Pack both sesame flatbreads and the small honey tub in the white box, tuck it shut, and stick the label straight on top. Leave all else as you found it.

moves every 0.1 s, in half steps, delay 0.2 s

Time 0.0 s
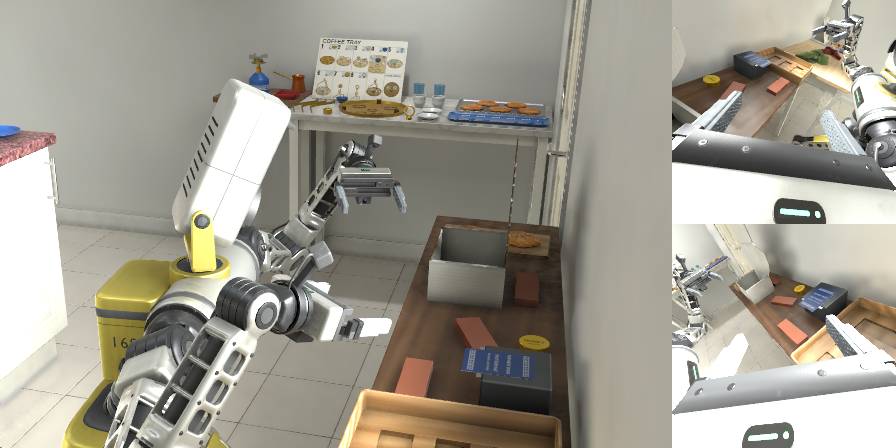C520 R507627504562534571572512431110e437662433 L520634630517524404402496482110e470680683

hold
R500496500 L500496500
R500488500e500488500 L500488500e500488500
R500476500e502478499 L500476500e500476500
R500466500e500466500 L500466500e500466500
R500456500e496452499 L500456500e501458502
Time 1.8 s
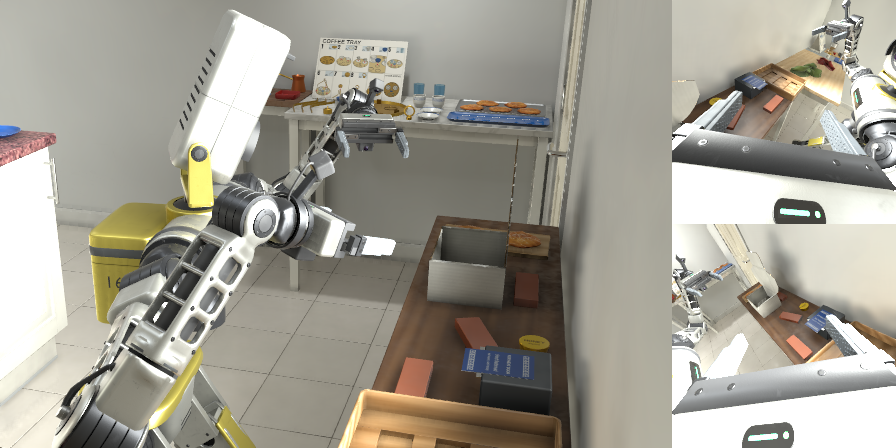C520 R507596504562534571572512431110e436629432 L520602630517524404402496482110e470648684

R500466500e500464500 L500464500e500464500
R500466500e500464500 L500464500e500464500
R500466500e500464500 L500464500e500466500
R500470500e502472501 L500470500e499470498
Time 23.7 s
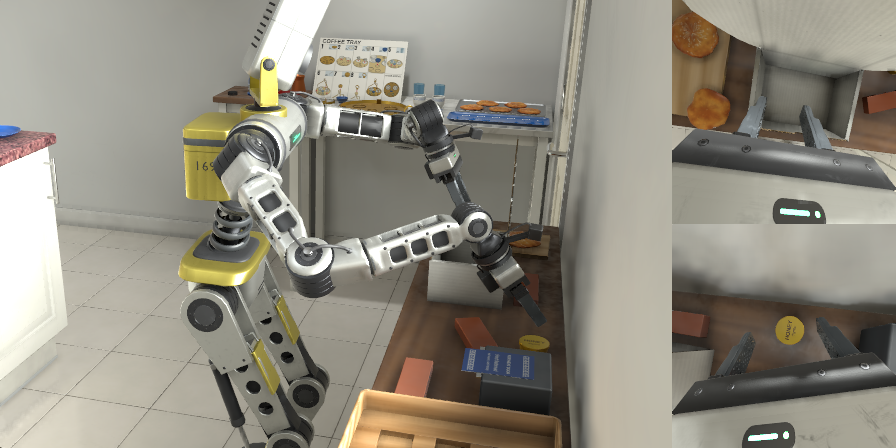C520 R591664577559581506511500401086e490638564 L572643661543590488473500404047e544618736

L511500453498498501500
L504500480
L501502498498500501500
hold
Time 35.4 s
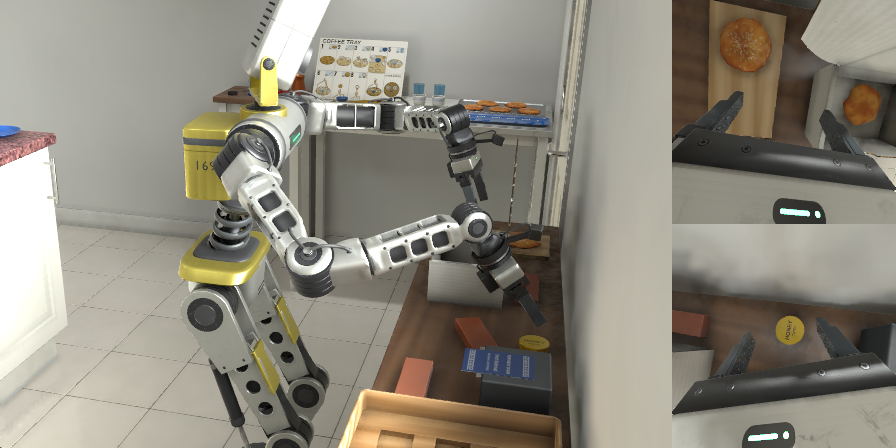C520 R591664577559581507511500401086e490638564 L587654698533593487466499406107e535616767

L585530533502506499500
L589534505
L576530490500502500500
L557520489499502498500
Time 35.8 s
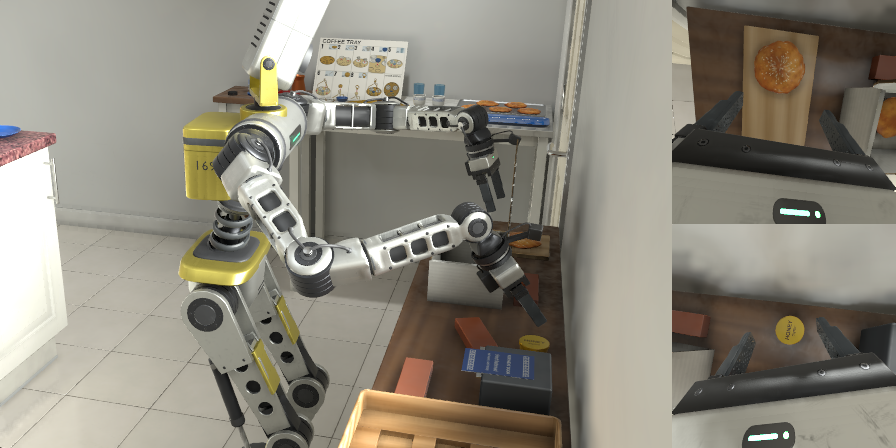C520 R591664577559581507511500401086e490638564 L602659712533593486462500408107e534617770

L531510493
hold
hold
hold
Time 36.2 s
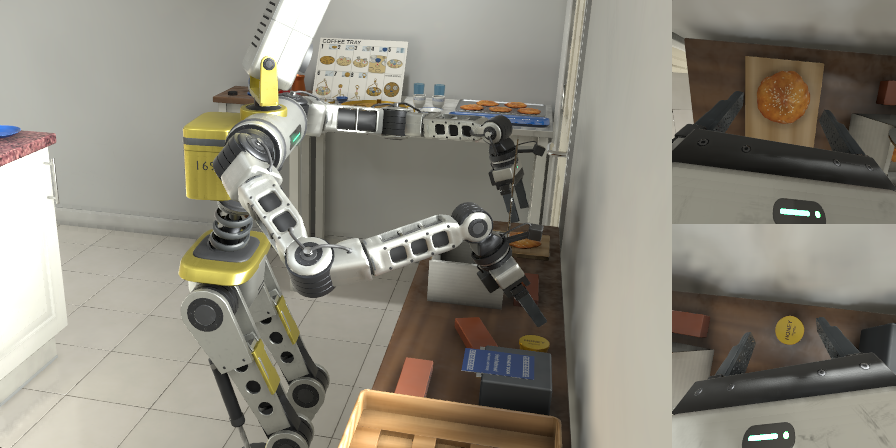C520 R591664577559581506511500401086e490638564 L615664710532593485460499408107e538618760

hold
hold
L507522494
L512546490
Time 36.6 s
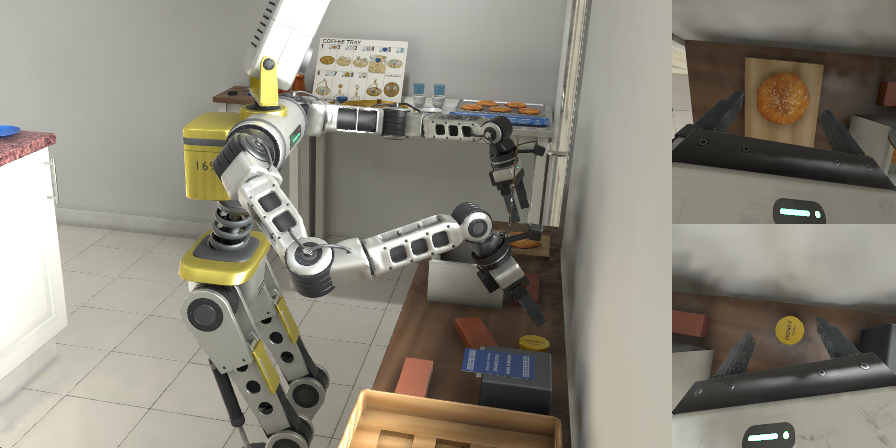C520 R591664577559581507511500401086e490638564 L615664710533593486460500408107e538618760

L510556491
L507552496502500499500
L505542496
L504536499
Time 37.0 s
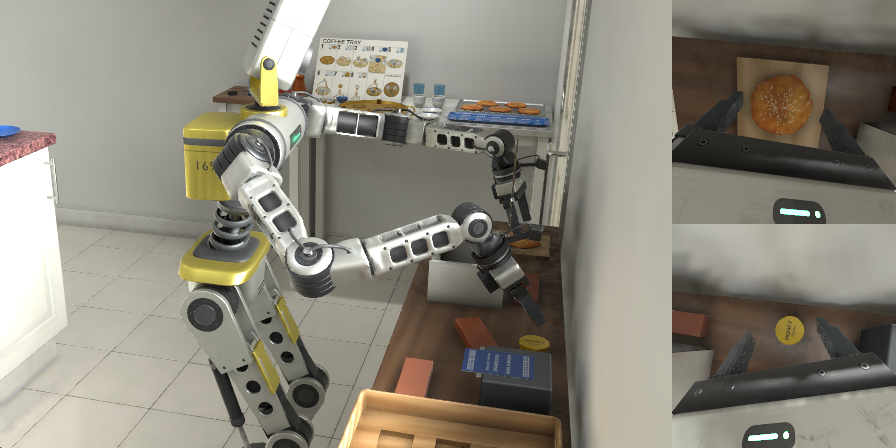C520 R591664577559581507511500401086e490638564 L617673708533593486460500408107e539622757

L502528499
L500520500
L500510500
hold
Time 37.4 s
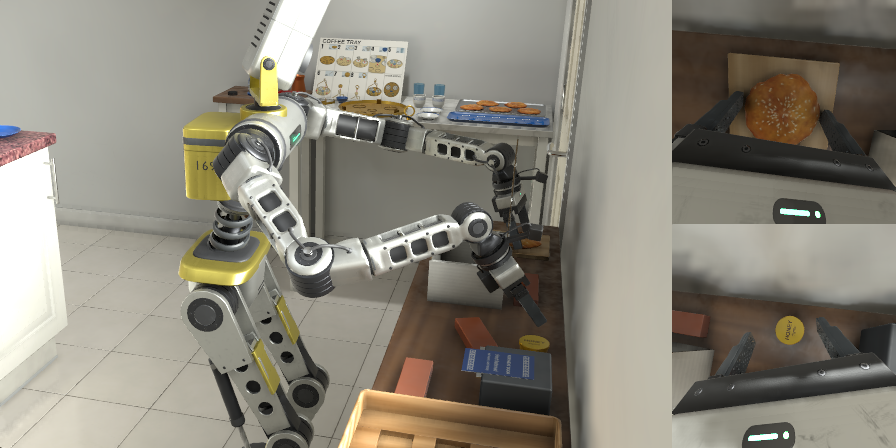C520 R591664577559581507511500401086e490638564 L618680708533593486460500408107e539625755

hold
L500504500500500500485
L500502500500500500473
hold
hold
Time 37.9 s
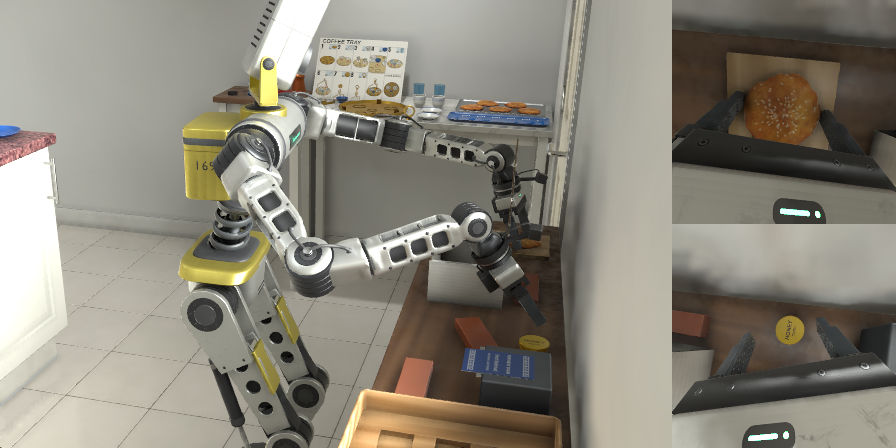C520 R591664577559581507511500401086e490638564 L618681708533593485460500408106e539625755

hold
L501500502502500501491
L501490502
L500480500
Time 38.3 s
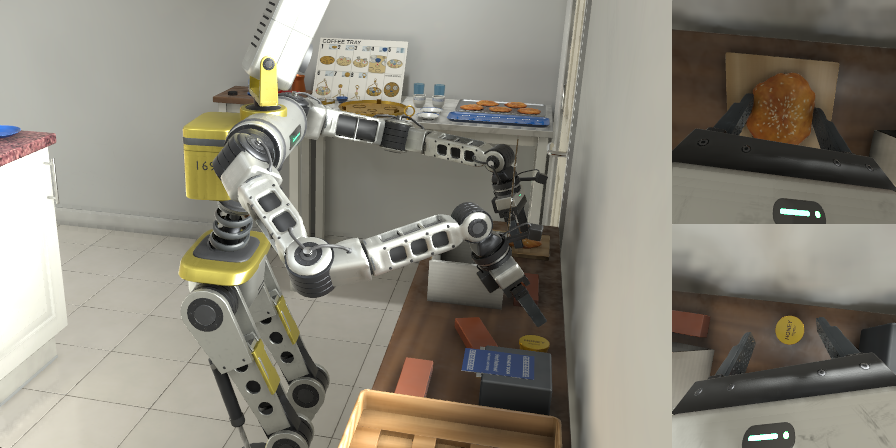C520 R591664577559581507511500401086e490638564 L618681708533593486460500408073e539625755

L500482500
hold
hold
L500500500499500498490
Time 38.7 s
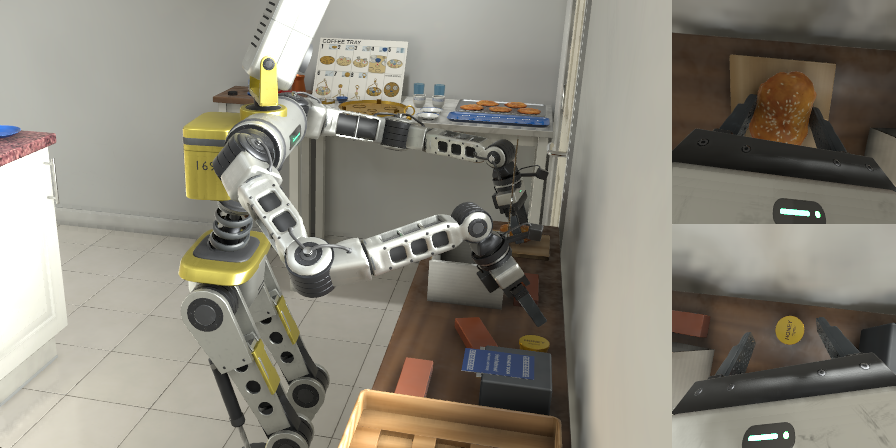C520 R591664577559581507511500401086e490638564 L618678708532594486460501408072e539624755

hold
hold
hold
L500496500501500502490
L500480500501500502490
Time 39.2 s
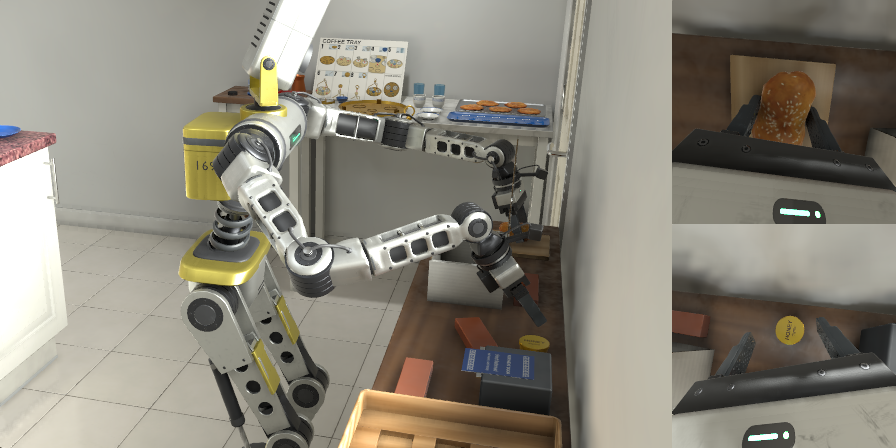C520 R591664577559581507511500401086e490638564 L618678708533593486460501408063e539624756

L499462498500500500494
L500450500
L500448500
L500466500
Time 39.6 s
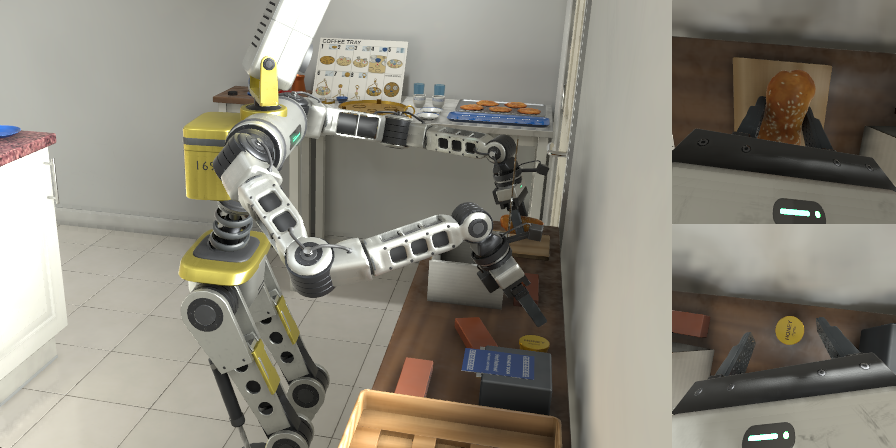C520 R591664577559581507511500401086e490638564 L618674708533594486460501408048e539622756

hold
hold
hold
L480490502
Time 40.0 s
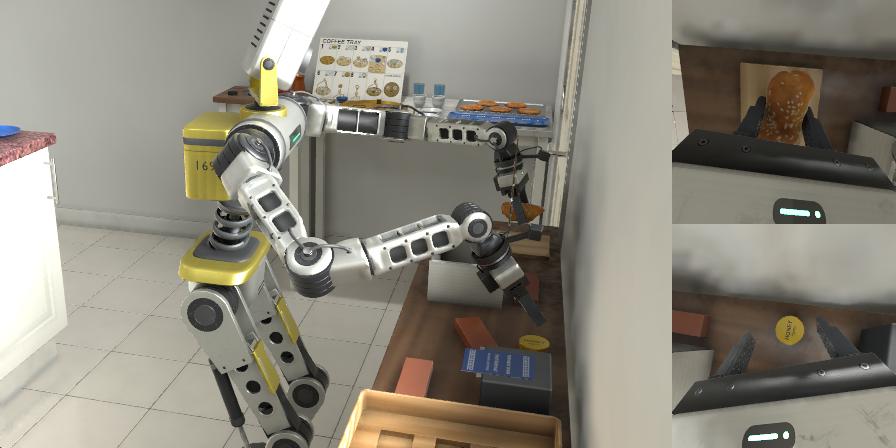C520 R591664577559581507511500401086e490638564 L618666708533594486460501408048e540619756

L456478505500498500500
L433466512498496501500
L419460509498496501500
L413458494501496502500
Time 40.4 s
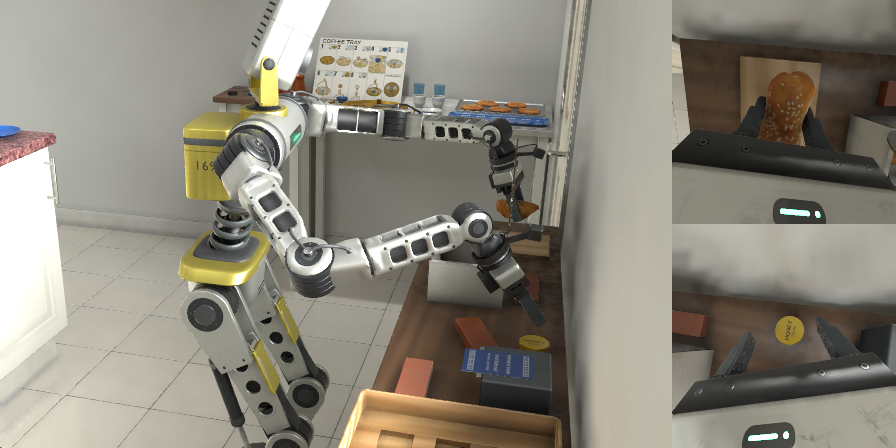C520 R591664577559581507511500401086e490638564 L611663709533593487461501408048e537618764

L415458475501496502500
L424460456501494502500
L431464441501494502500
L437466429499494502500
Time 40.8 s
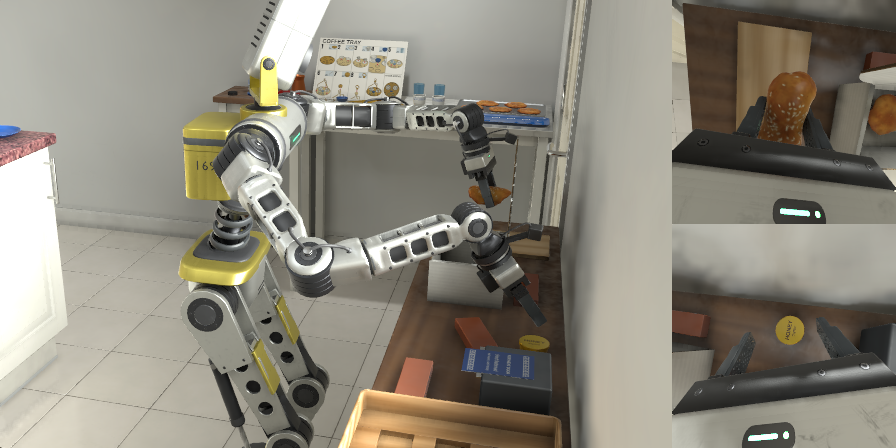C520 R591664577559581507511500401086e490638564 L593654706534593487464500407048e533616771

L446468422499494502500
L451472419501494502500
L456474415500494500500
L463478411500494500500
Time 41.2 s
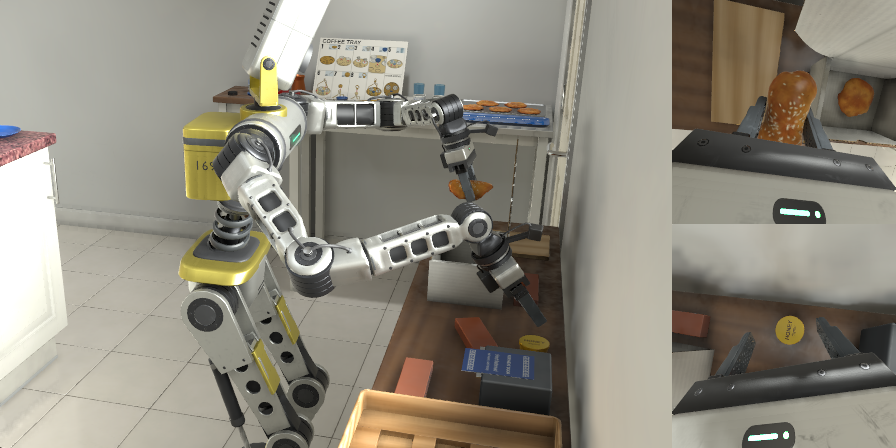C520 R591664577559581507511500401086e490638564 L579646690533594489469500405048e539613761

L473482408501494502500
L487490406501496502500
L501496404500496500500
L513502402
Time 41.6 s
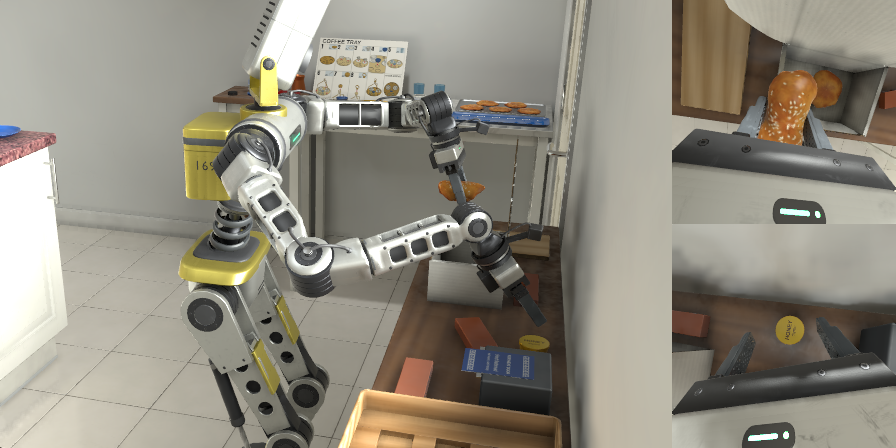C520 R591664577559581506511500401086e490638564 L572642670533594491473500404048e544610742

L520506406498498499500
L521506423498498499500
L517504445500498500500
L510502472
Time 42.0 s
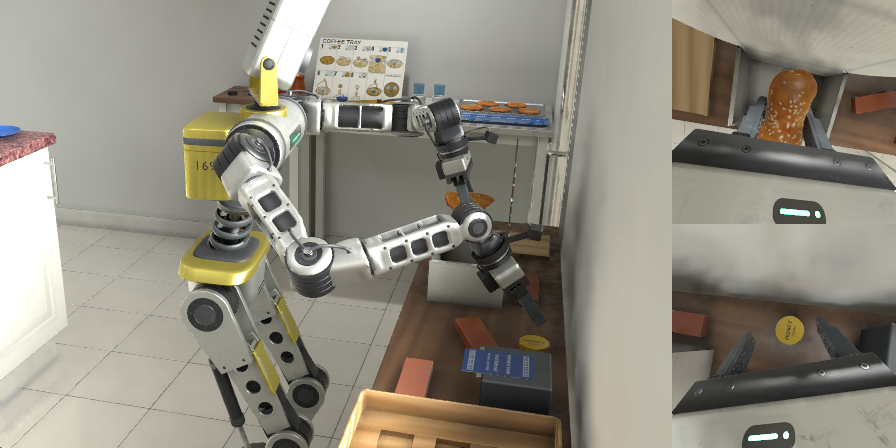C520 R591664577559581506511500401086e490638564 L574642651533594491475500403048e545608726

L504500493
hold
hold
L505512517
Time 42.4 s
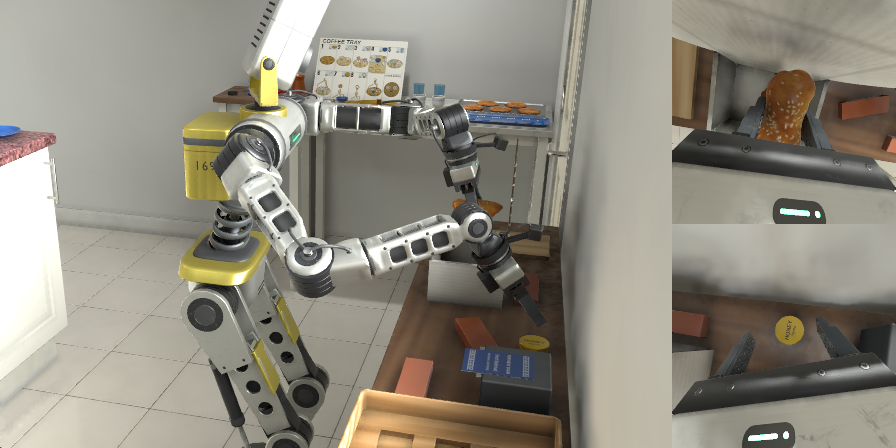C520 R591664577559581507511500401086e490638564 L576643644533594492476500403048e543607717

L511526538
L513542552
L513556552
L509574531
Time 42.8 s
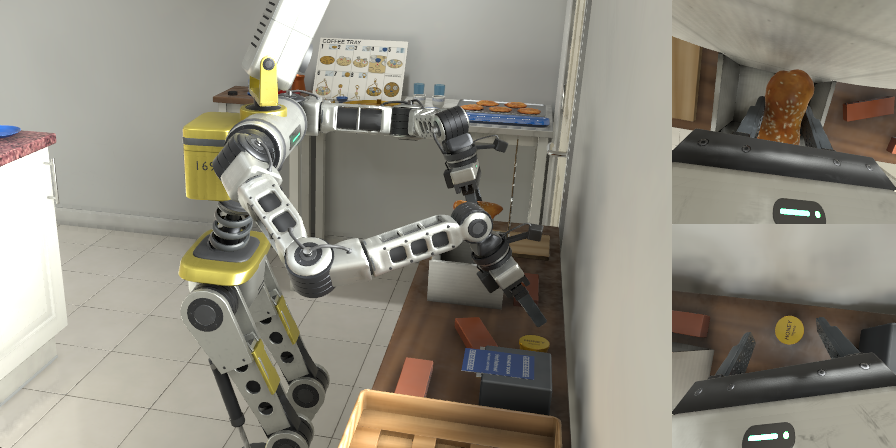C520 R591664577559581507511500401086e490638564 L578646648533594492476500403048e544609722

L503588510
L500588500
L500580500
L500560500499500498500
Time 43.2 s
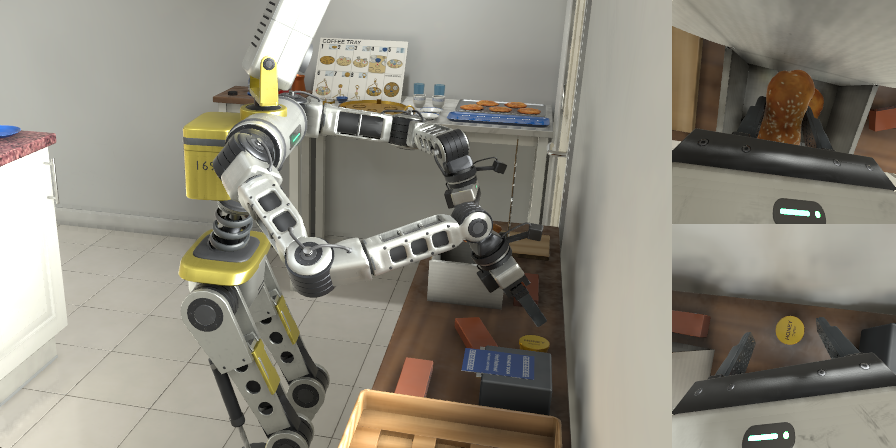C520 R591664577559581507511500401086e490638564 L580664655533594492476500403048e544620730

L500538500
L500524500
L500516500500498500540
L500508500500500500540
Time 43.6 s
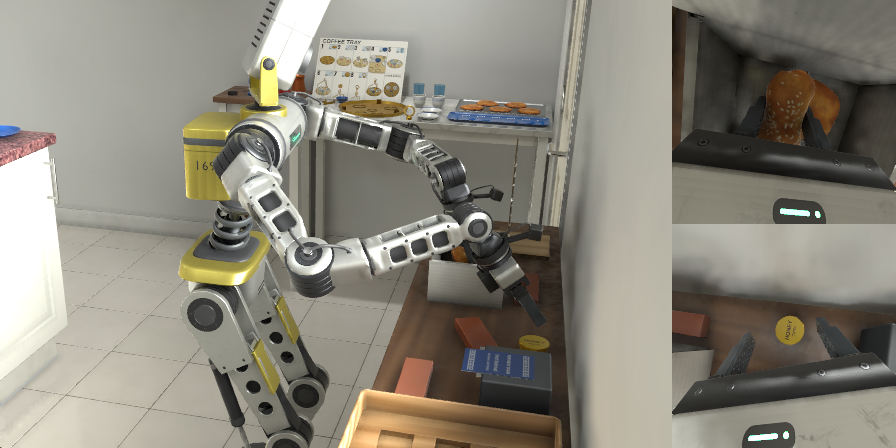C520 R591664577559581507511500401086e490638564 L580676655534594491476500403048e543625730

L500502500500500500540
L500500500500500500516
hold
hold
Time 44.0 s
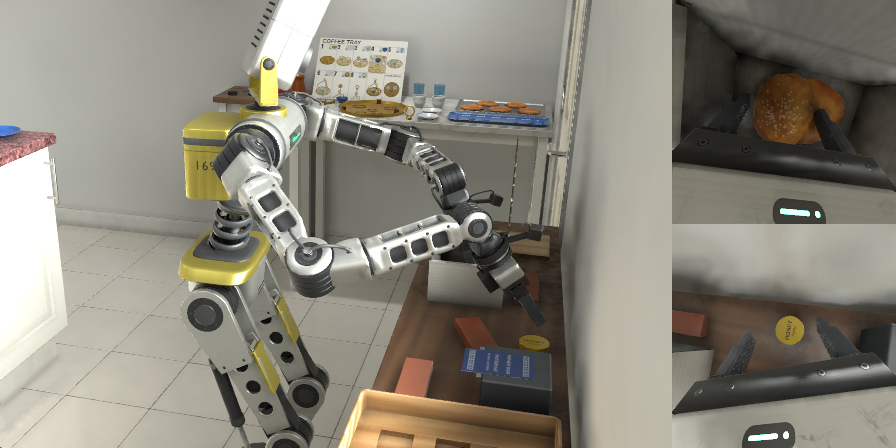C520 R591664577559581507511500401086e490638564 L580678655534594492477500403104e543626730

hold
hold
L499506496492500502504
L496512493485500505506
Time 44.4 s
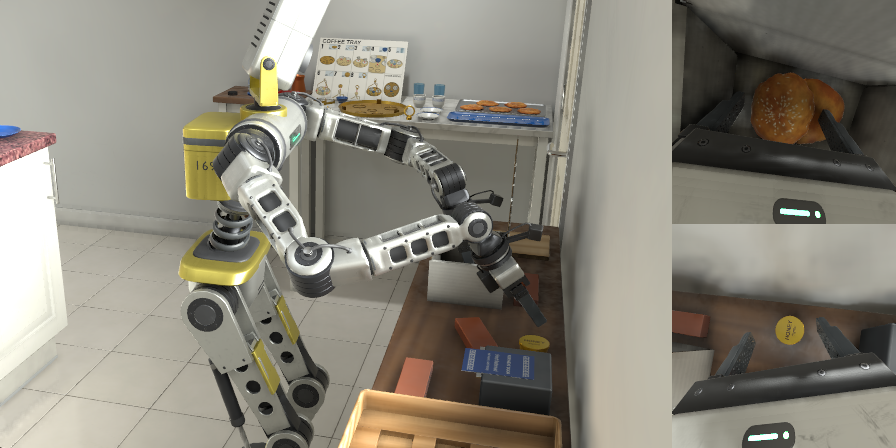C520 R591664577559581507511500401086e490638564 L580678655534594492476500403104e543626730

L494514485483500505500
L493510477487500504500
L495506474
L493502471498500501500
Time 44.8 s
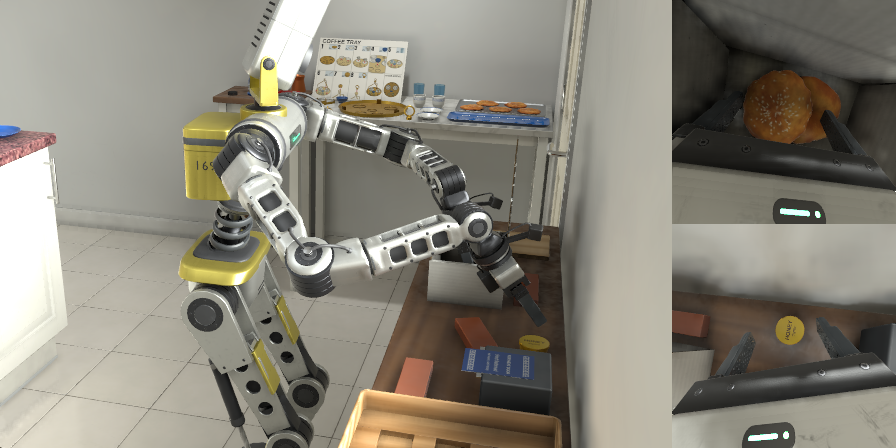C520 R591664577559581507511500401086e490638564 L579680653531593482477489403110e542629732

L493502469
L493502471
L493500477
L495498483
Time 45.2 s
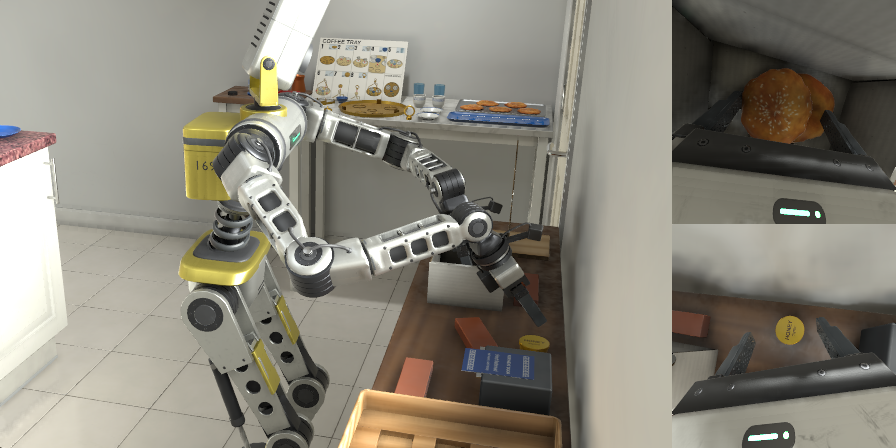C520 R591664577559581507511500401086e490638564 L577680646531593481477488404110e541629726

L499500490500500500500
hold
L500500500
hold
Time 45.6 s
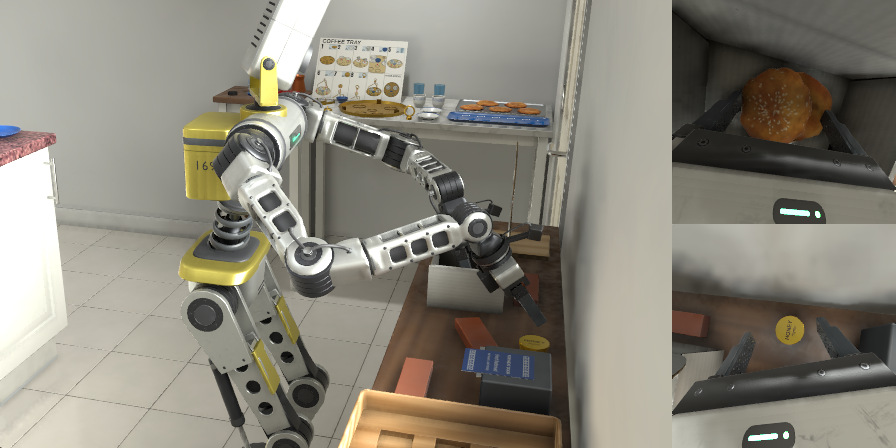C520 R591664577559581507511500401086e490638564 L577680643531593481477488403110e541629724

L501500502500500500493
L501500504498500501500
L502502506498498501485
L503502510496498501500
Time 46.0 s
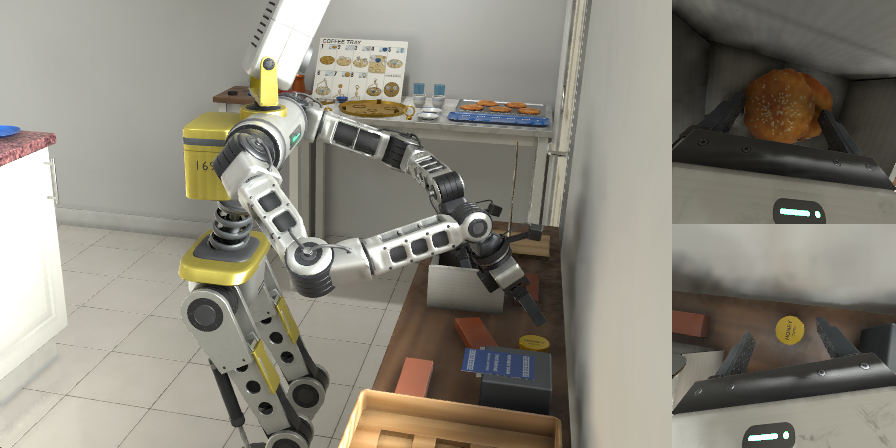C520 R591664577559581507511500401086e490638564 L577680644530593480477487404103e541629724

L503502510496498501490
L501500502496498501490
L499498490498500501490
L499498488500500500490
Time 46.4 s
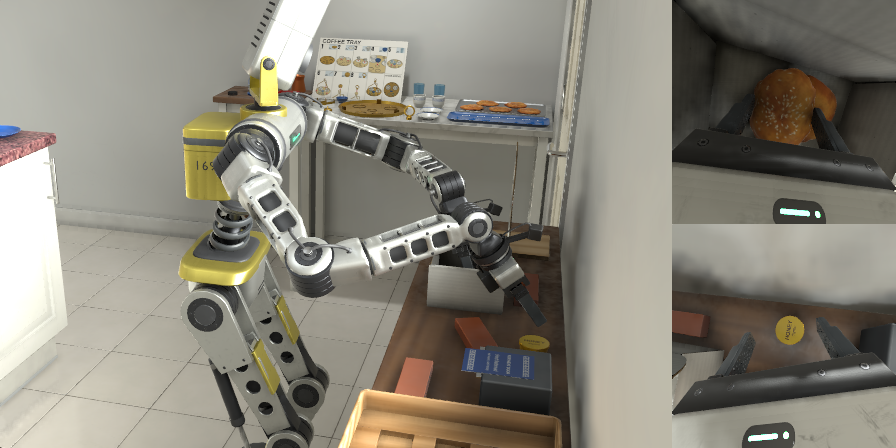C520 R591664577559581507511500401086e490638564 L577680645530593479479485404078e541630727

L499498490500500500491
hold
L499500498
hold
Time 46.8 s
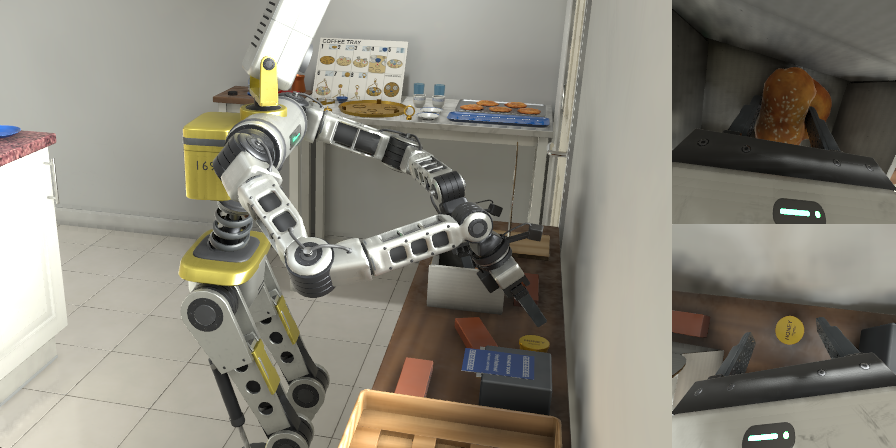C520 R591664577559581507511500401086e490638564 L577680643530593478478485404060e541630725

hold
L497482490512500497495
L496470480521502494500
L494484473521502494500
L493506477513500496540
L496508487506500498540
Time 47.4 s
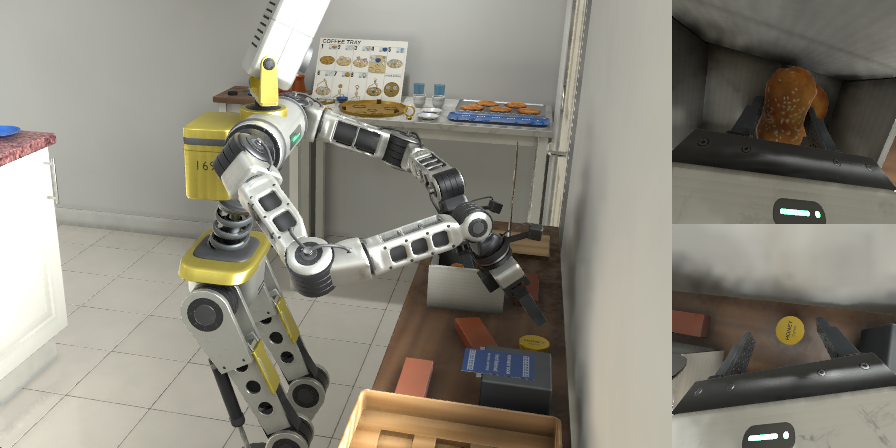C520 R591664577559581507511500401086e490638564 L576677641532594486478493403056e541626719

L499504496502500499534
L500500500
hold
hold
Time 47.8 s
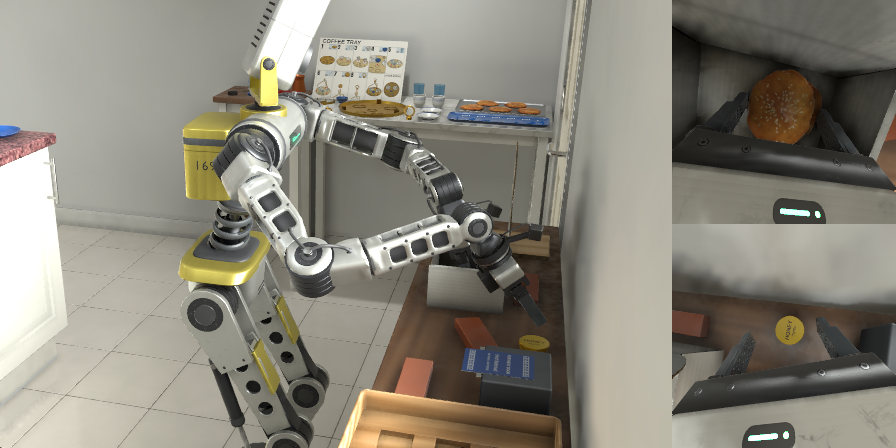C520 R591664577559581507511500401086e490638564 L575678637534594492477500403104e540625712

hold
hold
R506520498 L496470501
R512542497500498500500 L492438502
